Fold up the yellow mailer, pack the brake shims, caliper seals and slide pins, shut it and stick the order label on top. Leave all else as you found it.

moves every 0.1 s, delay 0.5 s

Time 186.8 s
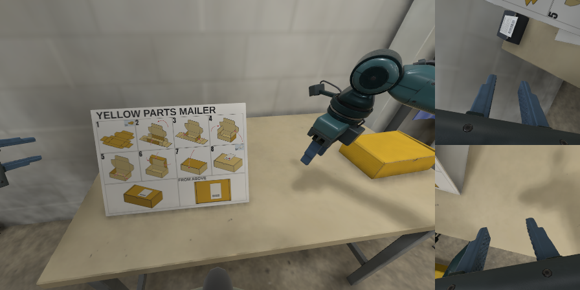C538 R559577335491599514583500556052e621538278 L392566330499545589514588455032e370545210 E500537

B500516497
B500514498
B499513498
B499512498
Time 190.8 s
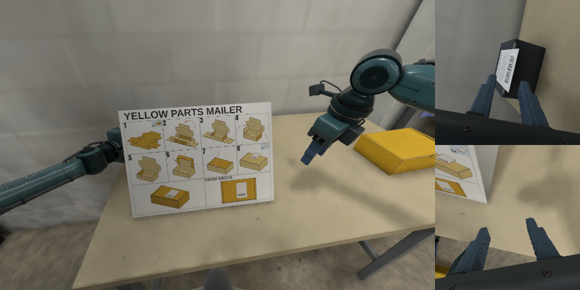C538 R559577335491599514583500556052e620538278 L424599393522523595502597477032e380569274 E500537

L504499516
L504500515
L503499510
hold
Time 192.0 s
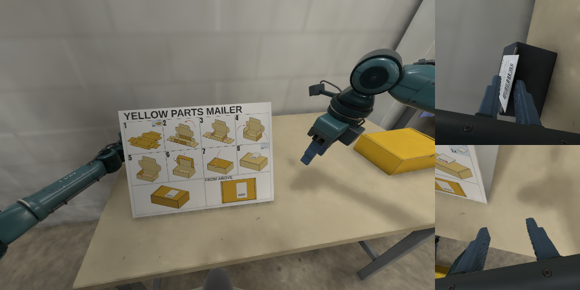C538 R559577335491599514583500556052e620538278 L427603403522513597501599486015e392583280 E500537

hold
L499492497
L497482493
L494474488
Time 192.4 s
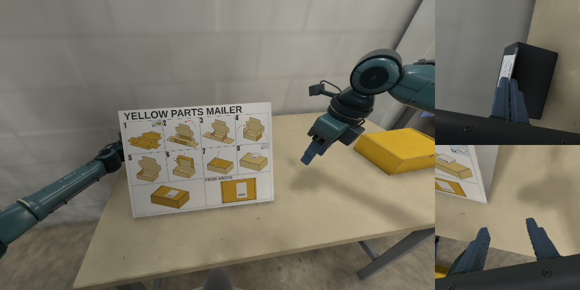C538 R559577335491599514583500556052e620538278 L427602403522513597501599486000e392583280 E500537

L492472486
L490471485
L489469482
L487465479
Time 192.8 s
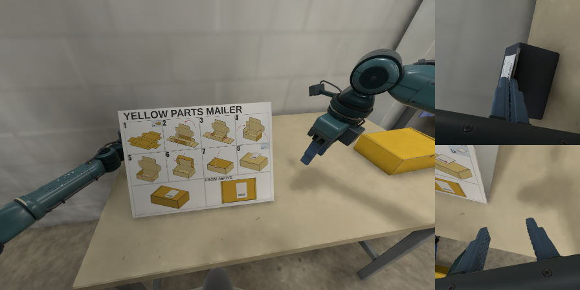C538 R559577335491599514583500556052e620537278 L427600403522513597501599486000e391582279 E500537

L486460477501500500500
L485457475502499500500
L485456474503500500500
L486456475503500501500
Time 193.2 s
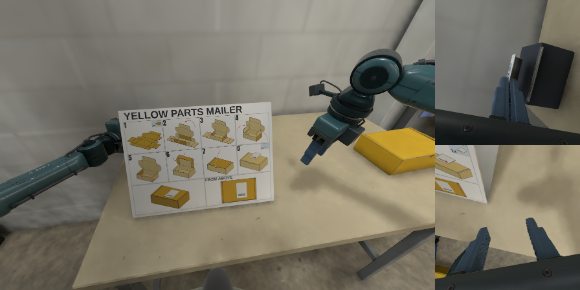C538 R559577335491599514583500556052e620538278 L423588396522513597501599486000e382572276 E500537

L487456474
L493457473502500500500
L502459472503500500500
L514466471
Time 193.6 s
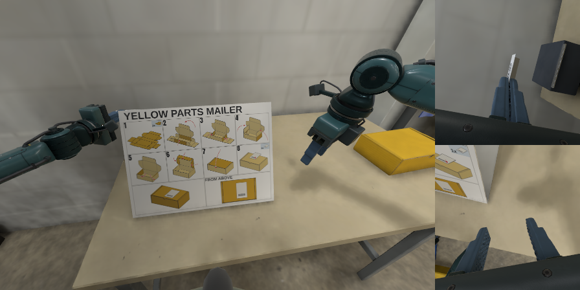C538 R559577335491599514583500556052e620538278 L416570386521511597501599488000e373559267 E500537

L525471471502500500500
L535477472
L537482475501501500500
L525490485
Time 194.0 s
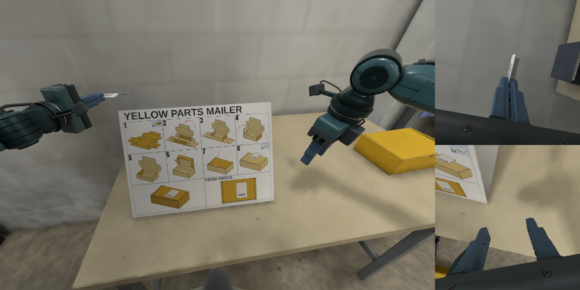C538 R559577335491599514583500556052e620538278 L412551375520508598501600492000e367549255 E500537

L509497495
hold
hold
hold
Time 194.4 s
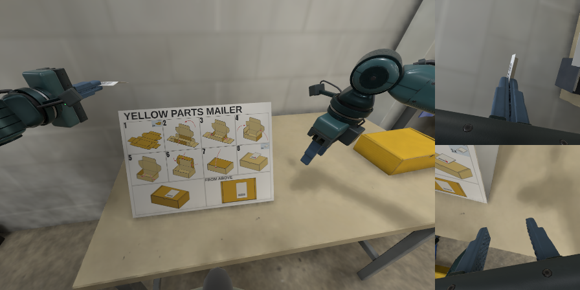C538 R559577335491599514583500556052e620538278 L424539362520506598501600494000e366546250 E500537

B500499500
B500497500
B500495501
B501493501
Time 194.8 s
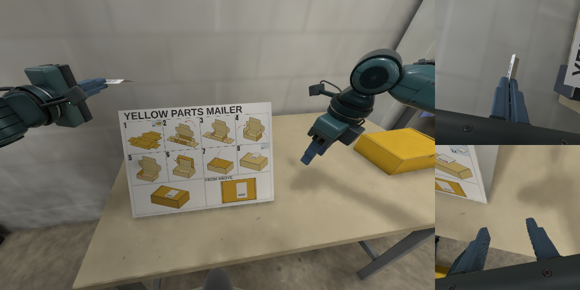C538 R559577335491599514583500556052e620538278 L428538360521505598501600494000e366545251 E500537

B501492501
B501490501
B501488502
B501486502
